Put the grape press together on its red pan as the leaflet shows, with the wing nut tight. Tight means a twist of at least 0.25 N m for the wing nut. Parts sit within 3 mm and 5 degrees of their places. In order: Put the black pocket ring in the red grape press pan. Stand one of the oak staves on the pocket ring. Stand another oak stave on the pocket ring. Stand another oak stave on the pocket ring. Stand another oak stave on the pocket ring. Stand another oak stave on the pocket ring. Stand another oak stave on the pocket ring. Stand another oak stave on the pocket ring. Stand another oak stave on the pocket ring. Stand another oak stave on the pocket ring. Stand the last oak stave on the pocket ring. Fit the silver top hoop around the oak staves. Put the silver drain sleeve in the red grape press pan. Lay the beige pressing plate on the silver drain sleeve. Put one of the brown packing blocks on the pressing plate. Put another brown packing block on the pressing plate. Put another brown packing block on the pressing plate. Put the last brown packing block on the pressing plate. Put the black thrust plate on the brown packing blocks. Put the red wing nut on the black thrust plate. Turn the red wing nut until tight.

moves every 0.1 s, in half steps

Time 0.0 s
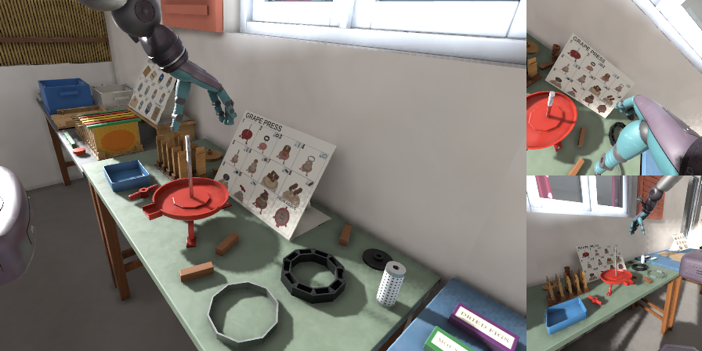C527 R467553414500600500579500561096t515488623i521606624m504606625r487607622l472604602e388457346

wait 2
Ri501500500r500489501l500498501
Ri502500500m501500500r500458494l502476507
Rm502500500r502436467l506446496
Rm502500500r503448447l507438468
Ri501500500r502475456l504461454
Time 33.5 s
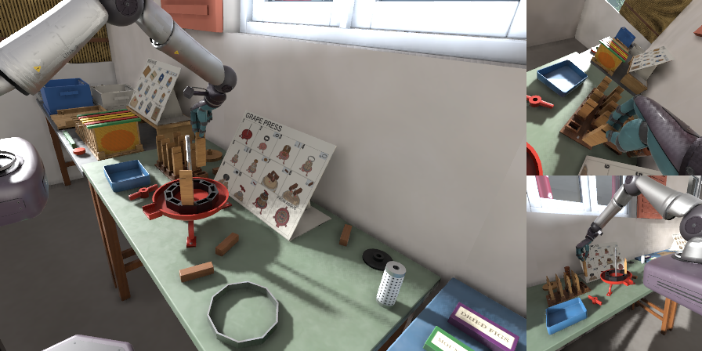C527 R449591501495600503436495576002t516538624i524555625m506554625r490540558l479540553e426495423

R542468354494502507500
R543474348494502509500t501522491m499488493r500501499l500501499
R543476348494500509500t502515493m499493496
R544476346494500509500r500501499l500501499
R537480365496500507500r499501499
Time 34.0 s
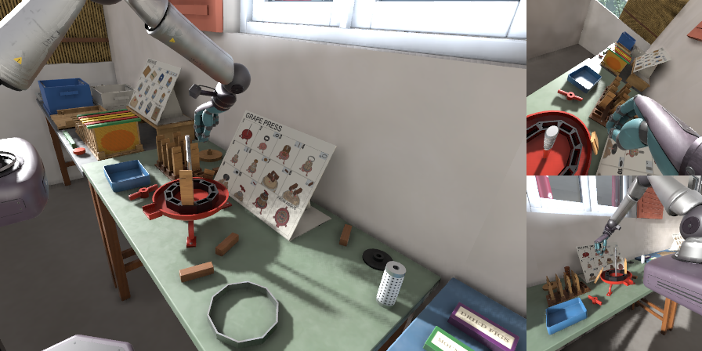C527 R458585471489599500437494577000t516546622i523553624m505549623r490542557l478542552e427486407

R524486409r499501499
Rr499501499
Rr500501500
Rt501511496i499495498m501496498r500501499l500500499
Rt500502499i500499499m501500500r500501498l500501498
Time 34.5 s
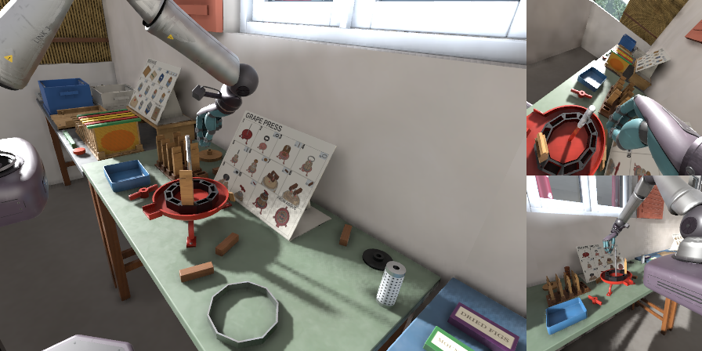C527 R461584460487599499437493577000t516546622i523553624m505548623r490543556l478542551e428484402

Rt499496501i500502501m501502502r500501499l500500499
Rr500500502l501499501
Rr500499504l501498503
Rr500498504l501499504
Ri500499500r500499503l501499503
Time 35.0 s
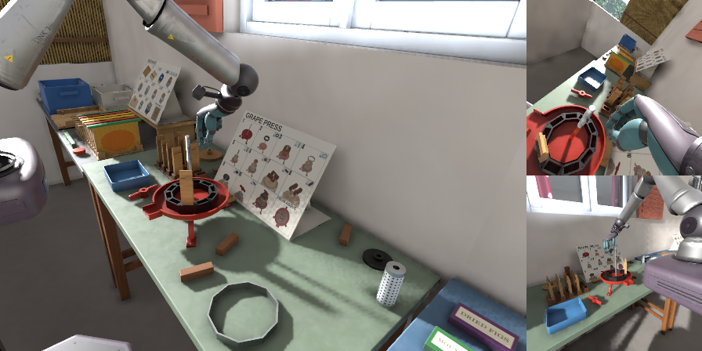C527 R461584460487599498437493577000t516542623i523555625m506550625r490542558l478541553e428485402

hold
R500482500500502498500t499496501i500503500m500505501r500500502l500500501
R502462502500506498500t498486502i501512501m500514502l500500502
R506462510497518493500t498479501i500517500m500519501r500500502
R511482517494532490500t500481501i500515500m500519500r500500502
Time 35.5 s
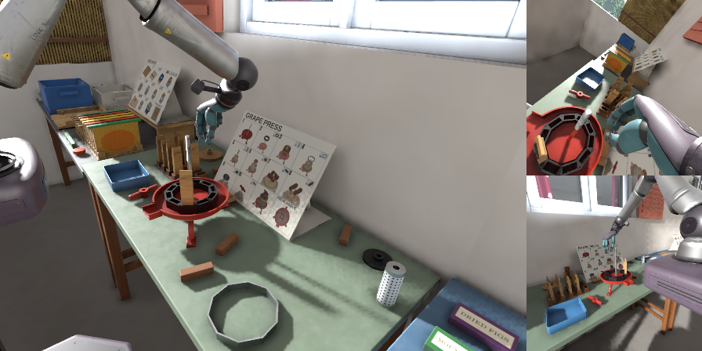C527 R461580461489599499440494579017t515531624i524565626m506562626r490542561l478540556e426482401

R517512526488548487500i500510500r500500502l500500502
R523534536483562484500r500500502
R530548541480572481500i500502500r500500502
R531552546478576481500r500500502l500500501
R533554546475578482500
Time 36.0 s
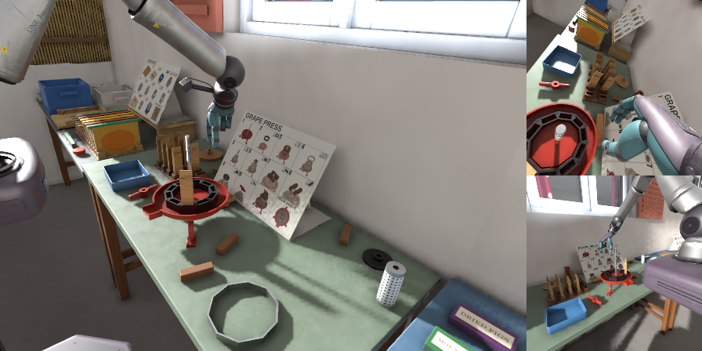C527 R466586468496599490477509597040t515519625i524574626m506574626r490542564l478540558e420480407

R535556546472578486500r500499501
R535556548472578490500r500499501l501500501
R536556549471580492500e455546621
R530560551477580491500r500499501l501499501e451554624
R519564555486580489500e444558619
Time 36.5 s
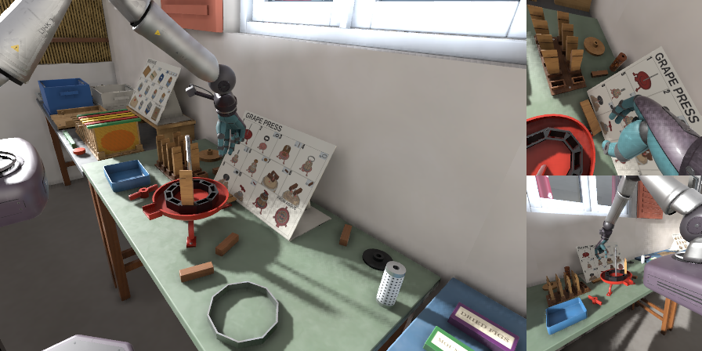C527 R473597477492596473531528591040t515519625i524574625m506574626r490540566l479540559e413486427

R492568556505570479500
R466570554524558466500
R441572545536542455500
R431572534542530450500
R433576524539518453500e539520492
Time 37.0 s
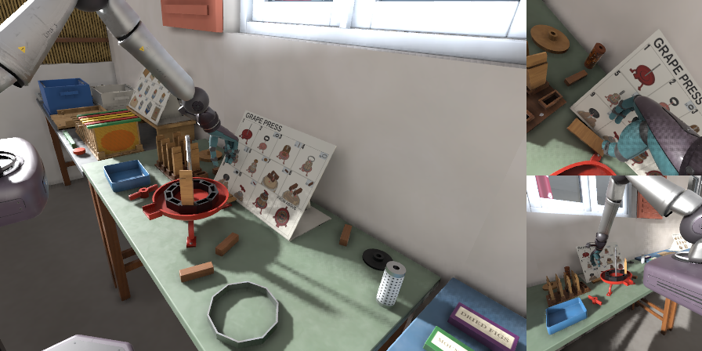C527 R468612488504599489568505573040t515519625i524574625m506574626r490540566l479539559e405490438

R443584516531512460500e552548505
R458586513522506472500
R476584509
R489564504
R496538499503500497500
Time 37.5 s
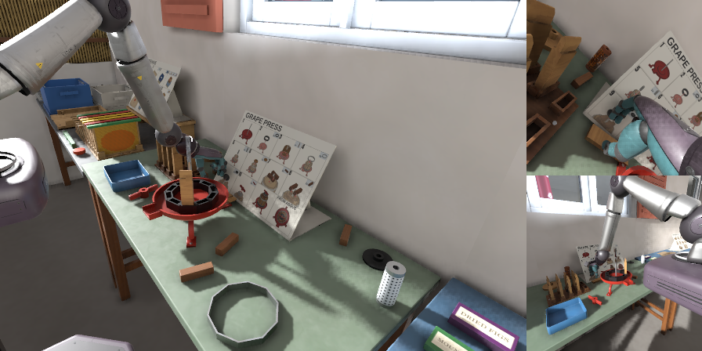C527 R461628491523597502570482569040t515519625i524574625m506574626r490540566l479539559e413501441

R498516498
hold
hold
hold
R500510498500500502500
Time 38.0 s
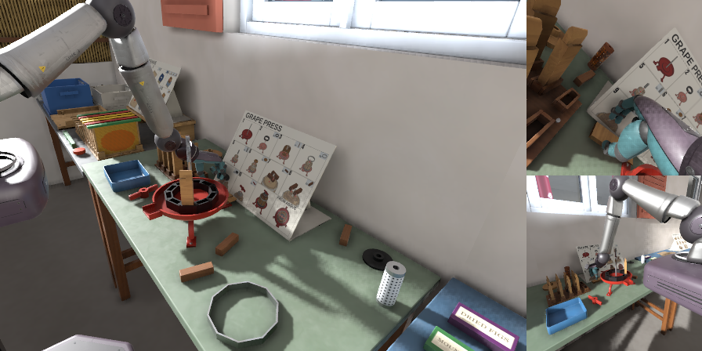C527 R461630491524597503570481569040t515519625i524574625m506574626r490540566l479539559e414503442

R500522498501500504500
R500532498
R500532498501500504500
R498522500
R498512500500500502500
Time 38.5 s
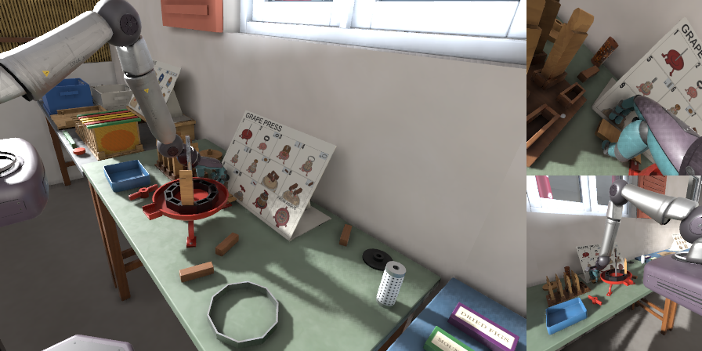C527 R461636491521598503571483569040t515519625i524574625m506574626r490540566l479539559e417507442

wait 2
R500500498m500501500
hold
R500502498
R500506498
R500512498
R500514498500500502500m500502500
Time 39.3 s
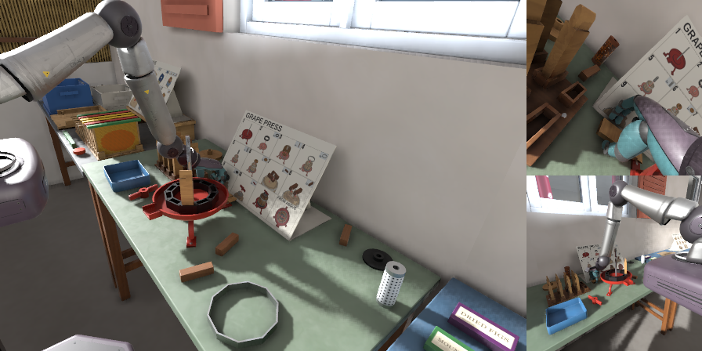C527 R461637491521598503571483569040t515519625i524574625m506573625r490540566l479539559e417508443

R499514496497496505500
R495510495492490510500
R493506494486484515500
R493506494485480523500
R493506494485482521500
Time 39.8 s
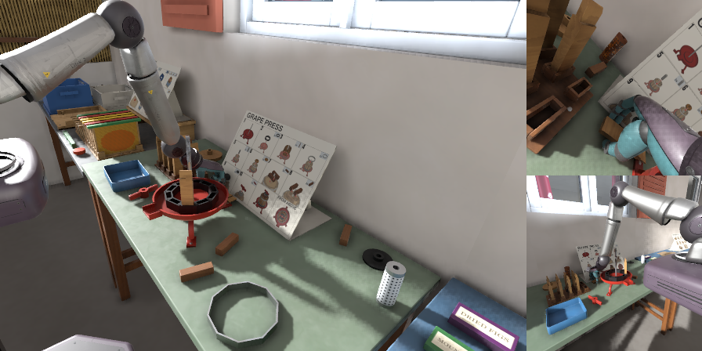C527 R460639491514599498567492574039t515520624i524574625m506574625r490540566l479539559e419508441

hold
Rt499498500m501502501
R498500498499498504500
hold
R500500498
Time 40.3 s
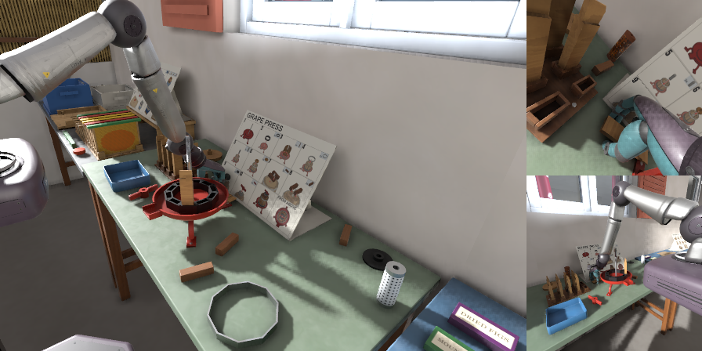C527 R459639490507600495563499577041t515519624i524575625m507575626r490540566l479539559e421507439

R500500498500500500500i500499500m500501500
Rt500505500i500495500m499495500
hold
Rt500505500i500494500m500494500
Rt500504500i500494500m500494500
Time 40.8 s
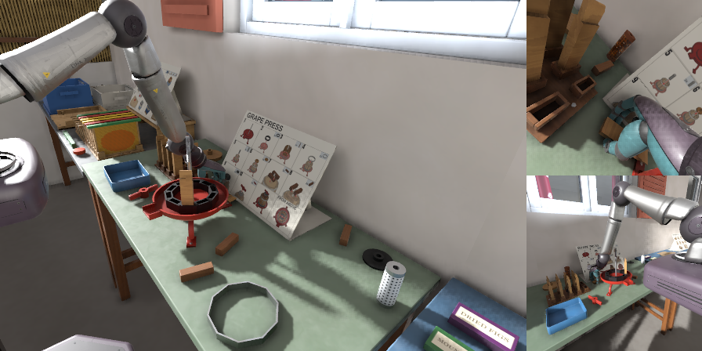C527 R459639490507600495563499577033t515523624i524571626m506570626r490540566l479539559e421507439

Rt500504500i500494500m500494500
Rt500499500i500494500m500499500
Rt501506499i500497499m500497498
Rt502515496i499494498m500493497r500500498l500500498
Rt502524493i498491497m499489496r500500497
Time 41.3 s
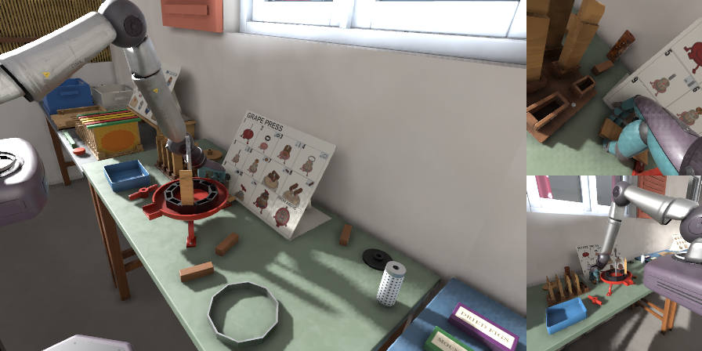C527 R459639490507600495563499577029t515524625i524568626m507568625r490540566l479539559e421507439

Rt502525493i498489497m499489496l501500497
Rt502523493i499488497m499488496r500500497
Rr500500497l501501498
R498498498l500500498
R498488498r500500497l500500498
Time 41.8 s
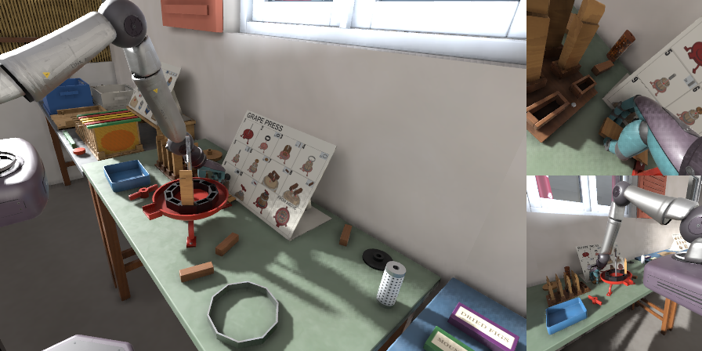C527 R459639490507600495563499577027t515525624i524568625m506568626r490540561l479540555e421507439

R498474498
R500452500r500501497l500501498
R500436500
R500420500
R498414498r500501498l500501498
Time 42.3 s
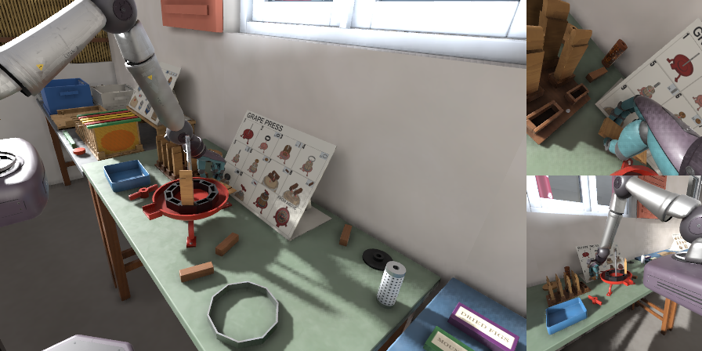C527 R459629490507600495563499577027t515525624i524568625m506567626r490541558l479541553e418500437

R498410498
R500410498
R500416498r499501499
R498426500
R498450498
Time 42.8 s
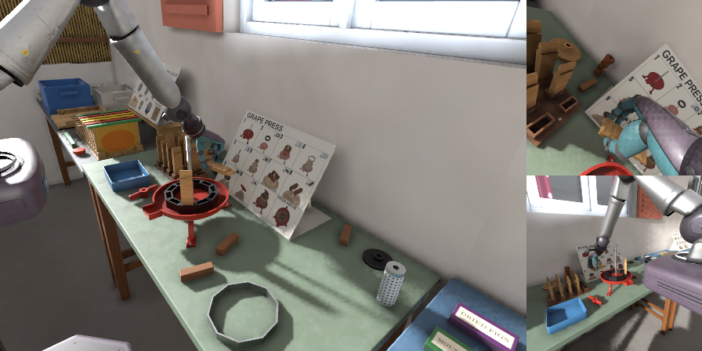C527 R459612490507600495563499577027t515525624i524568625m506567626r490542556l478541551e409488433

hold
hold
hold
hold
R503468497
R508440491
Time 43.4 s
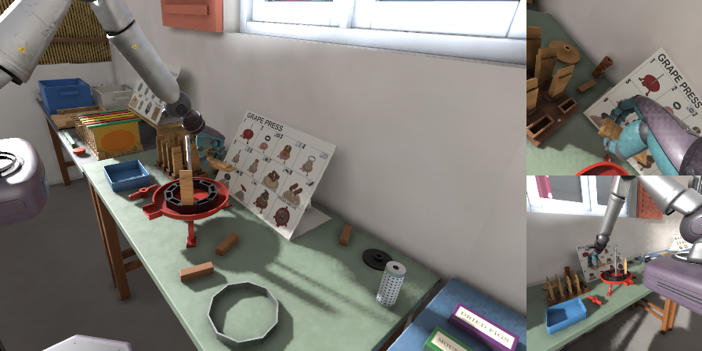C527 R459610490507600495563500578027t515525624i524568625m506567626r490542556l478541551e406485432

R527422477
R547428461
R574462442
R591496430502498500500
R599526419
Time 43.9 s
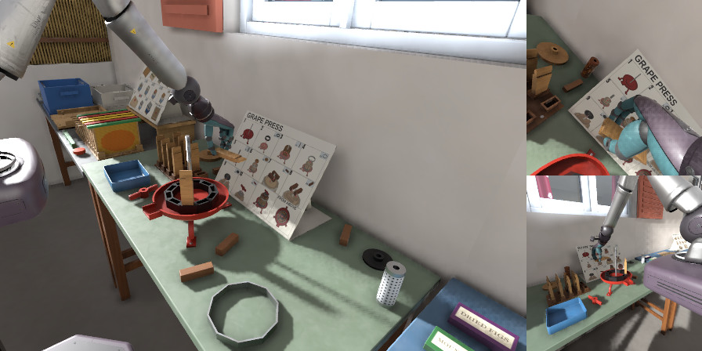C527 R469599482507600495563500578027t515525624i524568625m506567626r490542556l478541551e410480422

R602540416
R597546413502498500500
R592550407
R583552399
R576552394502498500500
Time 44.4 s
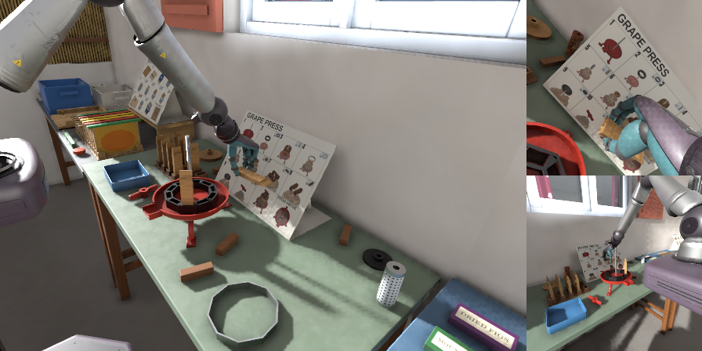C527 R489608465506600496562499578027t515525624i524568625m506568626r490542556l478541551e431489403

R565552389
R556552383
R545552379502500500500
R537552375
R530552373504498501500
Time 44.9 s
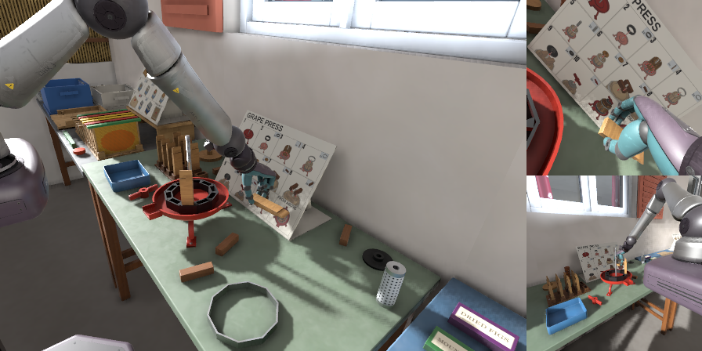C527 R500619441506600497561499579027t515525624i524568625m506568626r490542556l478541551e443500379

R526550373
R523552376
R518554387t501523493i498488496m500488495r500501500
R512560417
R507560448
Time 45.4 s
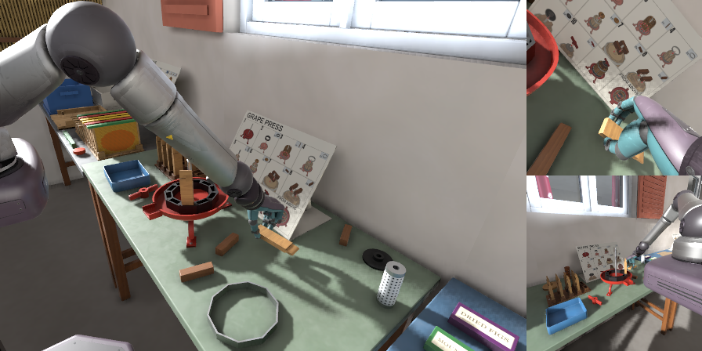C527 R505630418506600498561498579027t514525624i524567625m506567626r490542556l478541551e445513355

R503546476
hold
hold
hold
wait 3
R498498502
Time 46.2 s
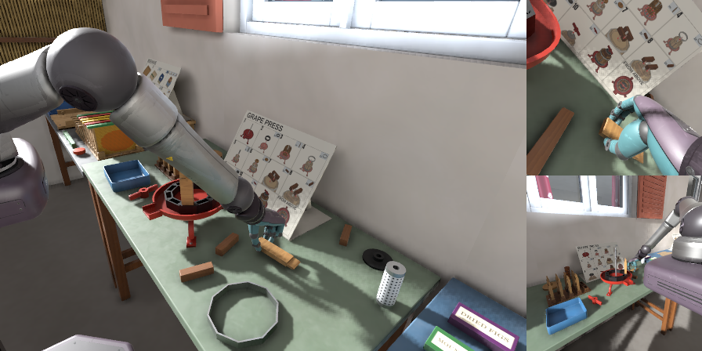C527 R505636415506600498561498579027t514525624i524567625m506567625r490543556l478541551e446519352

hold
hold
hold
R498510502495500493500
R495520503490500488500
R495520503490498488500
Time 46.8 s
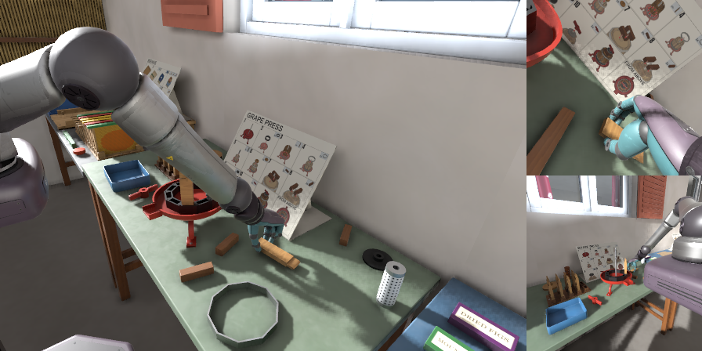C527 R505637415508600496561498580027t514525624i524567625m506567625r490543556l478541551e447518354

hold
hold
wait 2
R498500500
R498502500
R498506500500502500500
